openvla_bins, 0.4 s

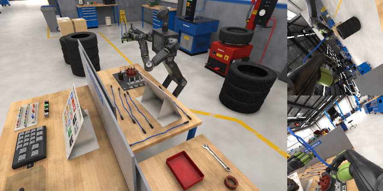R -189 -656 1801, 24 80 -55, -97 15 -20, 9, tips 15 33 125, 24 57 125, 6 58 126, -10 43 56, -22 42 51. L -215 -578 1608, -99 16 -2, 11 57 -81, 9, tips 15 -36 124, 24 -61 125, 7 -58 125, -10 -43 56, -22 -42 51. Base. Camera 1708, 0 -81 -59

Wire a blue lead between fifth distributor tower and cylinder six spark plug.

106 190 121 104 107 101 0 128 128 128 128 128 128 128 127 128 128 128 128 128 128 128 141 133 110 129 86 97 0 128 128 128 128 128 128 128 128 128 128 128 128 128 128 128 128 128 128
